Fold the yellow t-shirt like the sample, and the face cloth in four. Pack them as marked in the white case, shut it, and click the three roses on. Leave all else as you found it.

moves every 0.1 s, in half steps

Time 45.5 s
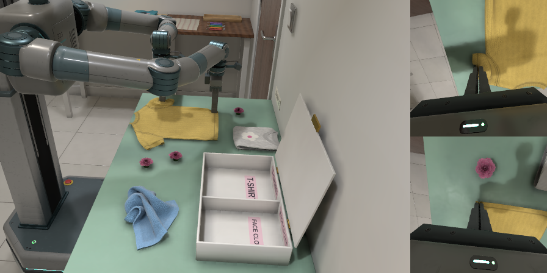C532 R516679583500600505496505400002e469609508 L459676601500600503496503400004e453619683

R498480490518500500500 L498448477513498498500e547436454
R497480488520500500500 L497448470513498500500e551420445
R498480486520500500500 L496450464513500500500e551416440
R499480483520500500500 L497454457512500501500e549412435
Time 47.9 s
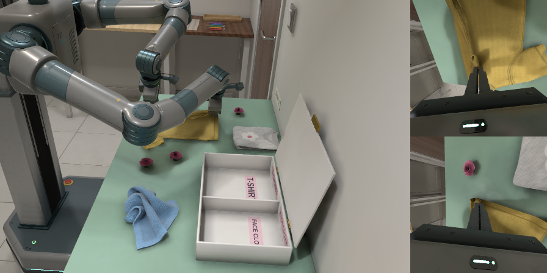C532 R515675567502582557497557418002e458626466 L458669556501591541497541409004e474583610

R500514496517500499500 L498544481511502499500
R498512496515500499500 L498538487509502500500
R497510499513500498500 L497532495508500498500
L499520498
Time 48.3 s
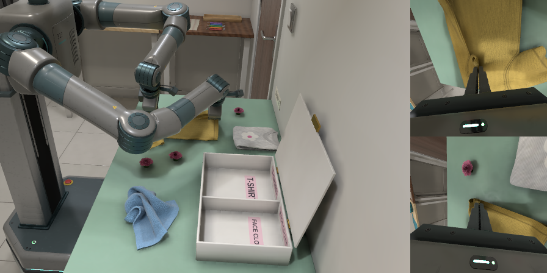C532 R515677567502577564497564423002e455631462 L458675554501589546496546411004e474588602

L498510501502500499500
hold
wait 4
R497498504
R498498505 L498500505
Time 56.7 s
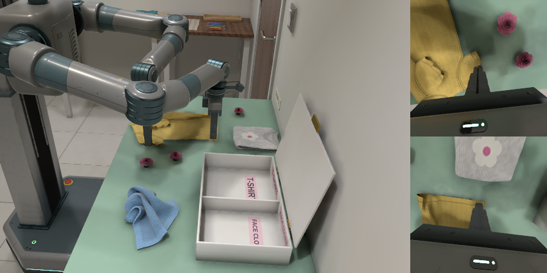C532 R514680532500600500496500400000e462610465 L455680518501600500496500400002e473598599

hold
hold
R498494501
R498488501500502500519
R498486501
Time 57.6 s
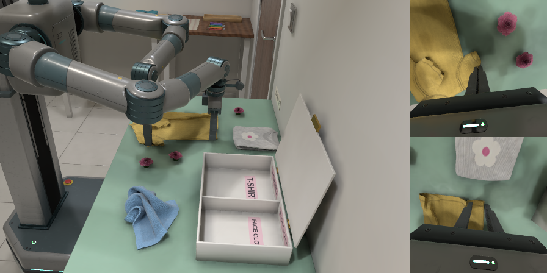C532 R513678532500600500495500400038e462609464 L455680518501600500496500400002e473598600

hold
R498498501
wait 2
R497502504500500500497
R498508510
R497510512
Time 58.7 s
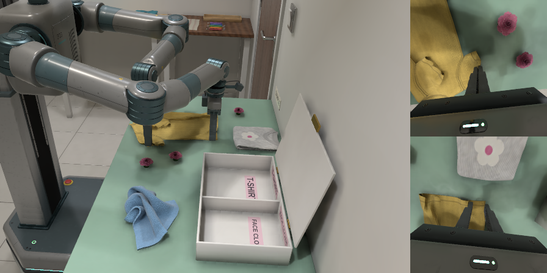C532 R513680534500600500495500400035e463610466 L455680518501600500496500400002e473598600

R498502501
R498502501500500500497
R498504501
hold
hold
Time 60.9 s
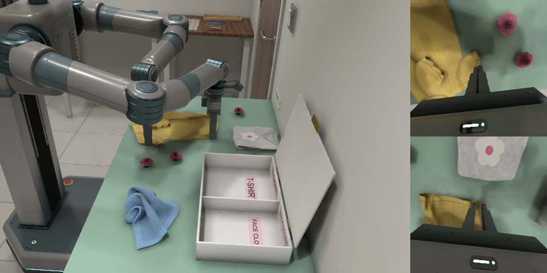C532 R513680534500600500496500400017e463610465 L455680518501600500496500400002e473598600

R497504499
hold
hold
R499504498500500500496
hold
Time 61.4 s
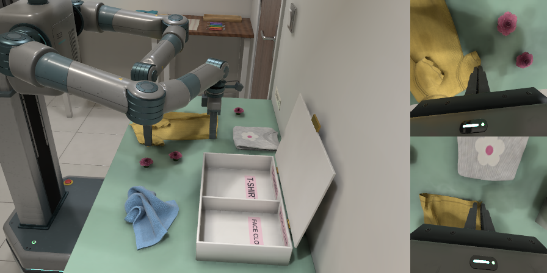C532 R513680534500600500496500400011e463610466 L455680518501600500496500400002e473598600

hold
hold
R498504501498500501497
hold
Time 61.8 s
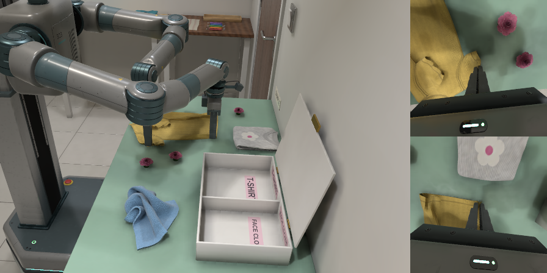C532 R513680534500600501496501400006e462610465 L455680518501600500496500400002e473598600

hold
hold
R498504501500500500497
hold
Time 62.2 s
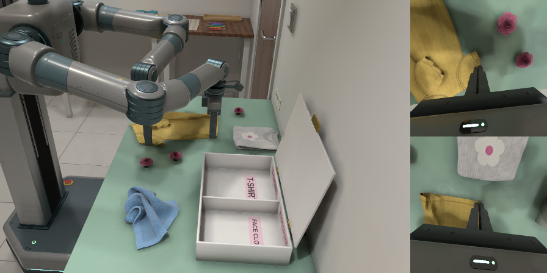C532 R513680534500600500496500400004e463610466 L455680518501600500496500400002e473598599

hold
hold
R498506501
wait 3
R498502501496500500500 L500496504498500501500
R498498501492500502500 L498486505496500502500
R498494501487500502500 L500472509495500503500
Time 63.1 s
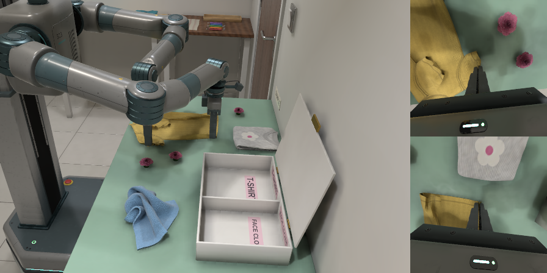C532 R513680534500600499496499400004e463610466 L455680518500600499496499400002e473598600

R497488504485500501500 L499460512492500502500
R499484507482500500500 L498450519489500501500
R498480510482500500500 L498446523487500502500
R499478512480500500500 L498446532487500502500
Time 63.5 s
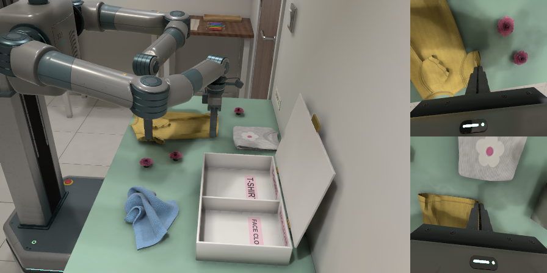C532 R513678534499600491496491400004e465607471 L455673520500600494496494400002e474595606

R498478514480500500500 L500450538487500502500
R498482514482500500500 L500454542487500500500
R499484516482500500500 L500458547487500500500
R499484516482500500500 L499462549487500500500
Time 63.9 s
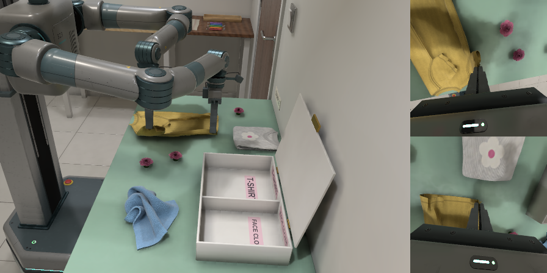C532 R513676537499598481496481402004e467604478 L456666526499599487496487401002e476593617

R500484518482500500500 L501468553487500502500
R500486518482500500500 L500472555487500502500
R498488519484500499500 L501476557489500501500e494494585
R499490521485500501500 L499482558489500501500
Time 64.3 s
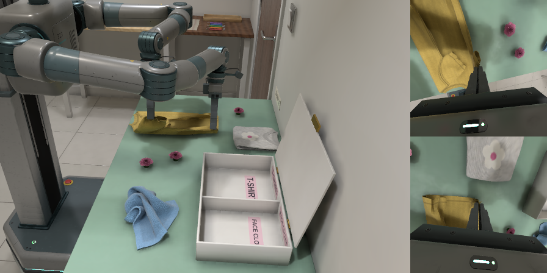C532 R513674539499596472496472404004e469602486 L456661534499598480496480402002e475592630

R499492521485500501500e508482558 L499486558489500501500
R499494521483500501500e507478565 L499492558489500501500
R499494521482500500500e506474564 L500496560487500502500
R498496519482500500500e503480563 L500500560487500502500
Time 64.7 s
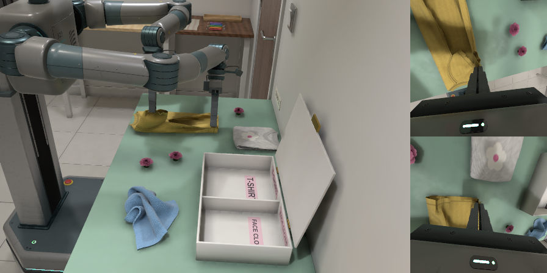C532 R514673542498593464496464407004e470599495 L456659543499597474496474403002e474592644

R500498518482500500500e501484564 L500504560487500502500
R500498518482500500500e499484569 L501508557487500500500
R499502516482500500500e500488571 L500518555487500500500
R499504516482500500500e498488574 L498526552487500500500
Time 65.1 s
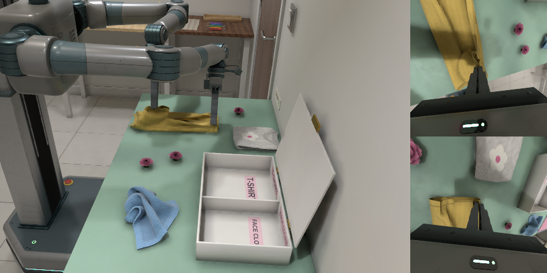C532 R514673545498589455496455411004e471596504 L457661553498594467497467406002e470596658

R499508516482500500500e496494575 L496534548487500500500
R500508513480500500500e493498574 L498536543487500500500
R498512510480500500500 L497542537487500500500
R499512507480500500500 L499544527487500500500
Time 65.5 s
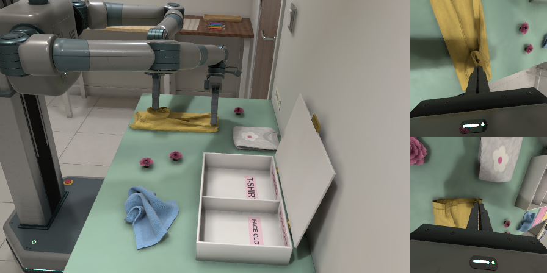C532 R514675548497584446496446416004e470595515 L457667560498592460497460408002e464603671

R498510505482500500500 L500544520487500502500
R499510503485500501500 L499540512489500501500
R498508501488498499500 L496534506491500500500
R497506499
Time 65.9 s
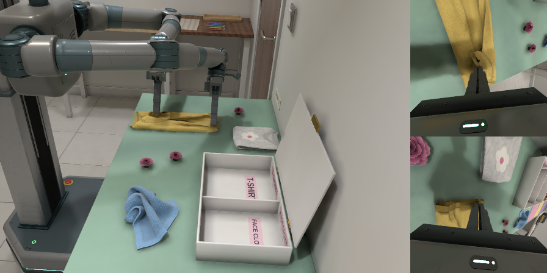C532 R514676549497579439497439421004e469598523 L457673563497589455497455411002e459610678

L497510499
hold
hold
hold
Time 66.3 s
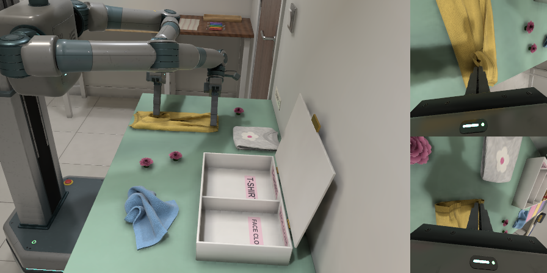C532 R514677549498579438497438422004e468598524 L457675563498589454497454412002e458612678

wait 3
R497498495 L498498496
hold
hold
L498498496
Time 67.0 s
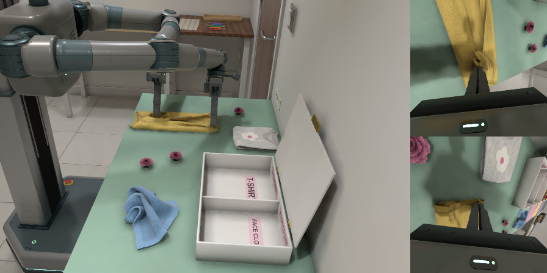C532 R514677548498579438497438421004e469598523 L457675563498589454497454412002e459612678

hold
hold
R498498496504502500500 L499498498504500500510
R498498496512502501510 L497498499509500500508
R497496495522502500506 L496498497515500499500
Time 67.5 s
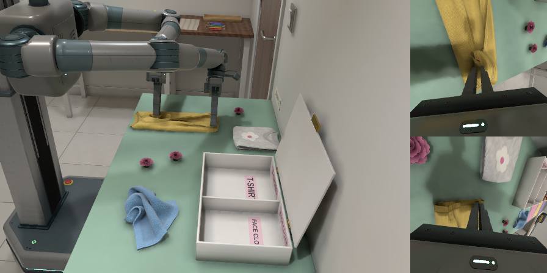C532 R514677548497580440497439420013e469598522 L457674563498589455497455411010e459611677

R497496495529500500504 L498498496520500500507
R497494493537500498500 L498496496523500498500
R497494493541500498504 L498496496528500498507
R498494492544502499500 L496496497532500498500
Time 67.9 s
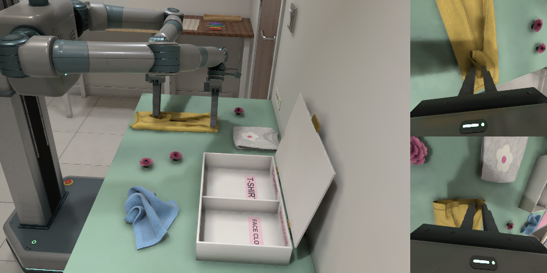C532 R514677548498589454496454411021e470595509 L457674562498594465496465406022e464608670

R498496492544502499504 L498496496535500499504
R498498492544500499500 L498498496537500498500
R497500493546500498505 L498498496537500498504
R497500495546500498500 L497498495537500498500
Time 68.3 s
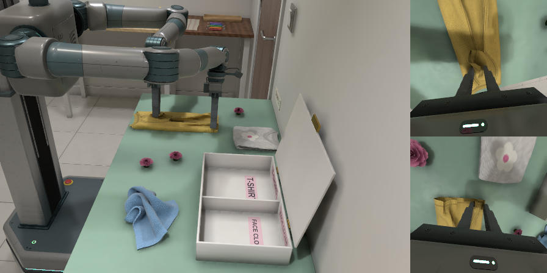C532 R514677547499597476496476403030e470594492 L457674562499599483496483401030e470601656

R498498496546500498500 L497498495537500498500
R498496501544500499500 L498498501535500499500
R497496508544500499500 L499498507532500498500
R497494517544500499500 L499496516530500499500
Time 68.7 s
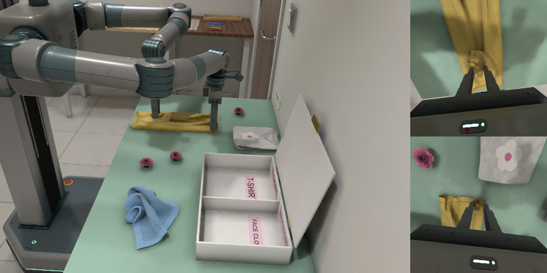C532 R514677546500600500496500400030e467598476 L457674562500600502496502400030e474597642

R499492527544500499500 L499496527529500500500
R500492547541500498500 L498496547524500500500
R502492565535500499500 L500496566520502500500e497480517
R499490567524500500500 L499492573511508499500
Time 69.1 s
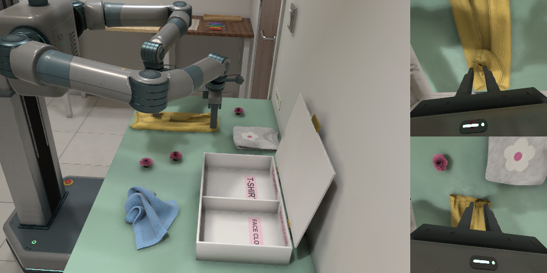C532 R514676552501598522496522403030e465603468 L457674567500599516496516401030e475593638

R499482554513502500503 L497486568503516501503
R497466530502502499500 L493474550495526504500
R494452512493500499500 L489462534489532505500
R493444499488500499500 L486460518487538506500
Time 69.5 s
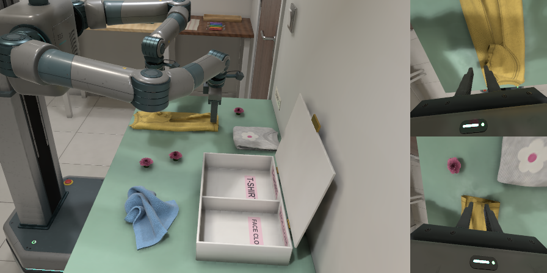C532 R514672559501597526495526404033e465602471 L457671577501599516485516402033e473590647

R490446494487500500500 L485466510487540506500
R490458489489500501500 L484480503491542504500
R490468487491500500503 L486490498494542505500
R490476485492500502500 L485496492497544504500
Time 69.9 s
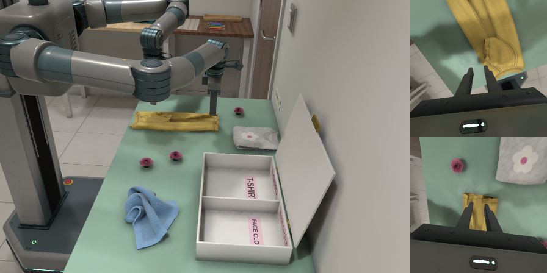C532 R513665558501598520495520402033e466596472 L455667578501600510463509407033e471589653

R489480481494500501500 L484498485497544504500
R487480477494500501500 L482498482496544502500
R484482475 L482498480496544502503
R482482471494500501500 L480500476496544502500
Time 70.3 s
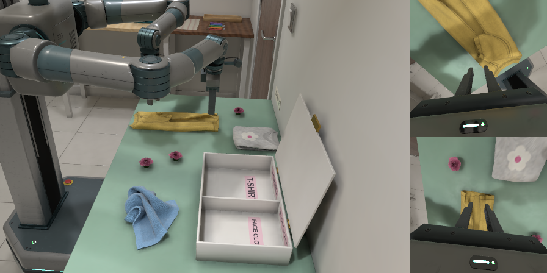C532 R511662555501599517495517402036e466594471 L452667575501600508442507419034e472589652

R480482467494500501500 L479500475496544502500
R479482466494500501500 L478500473496544502500
R479482461496500500500 L477500471496544502500
R478482457496500500500 L477500471496544502500
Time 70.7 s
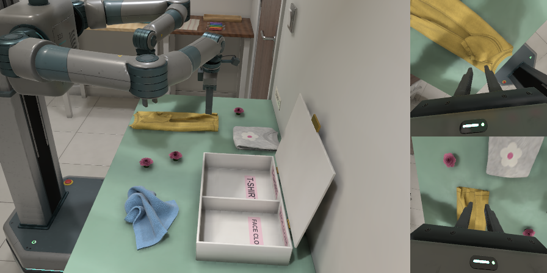C532 R509660549500599514495514401036e464592467 L449667571502600505425505435036e473590648

R476482454494500501500 L479500470497544504500
R472484451494500501500 L479500470497544504500
R471484448494500501500 L479500470496542502500
R470486446494500501500 L480500472496542502500
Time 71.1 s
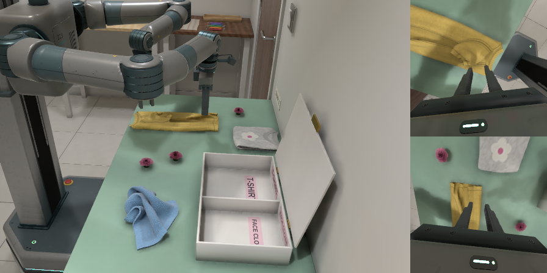C532 R505657542500599511495511401036e462590461 L446667567501600503411503454036e474591643

R470486441494500501500 L480500472496544502500
R468486438494500501500 L482500475496544502500
R466488437494500501503e474486450 L483502477496544502500
R464488433 L484502481496544502500e502500486
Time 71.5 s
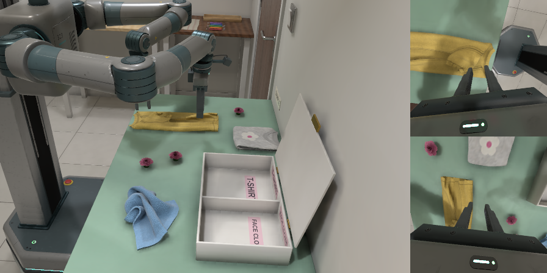C532 R500655533500600508495508400037e458588453 L444667563501600501403501476036e474592640

R462488429494500501500 L488502484498542501500
R460488424494500501500 L490502489498536501500
R456490417494500501500 L491504491498530501500
R453492411494500501500 L492508493498520501500
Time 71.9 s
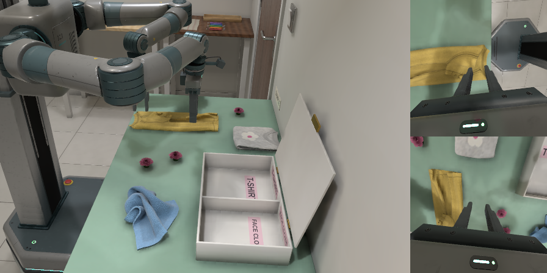C532 R494654521500600505495505400039e452586444 L442668560500600500400500497036e475592637

R453492405494500501500 L493510494498512501500
R454492409494500501500 L494514496500508500500
R455494415494500501500 L496514497
R462496429494500501500 L497514499
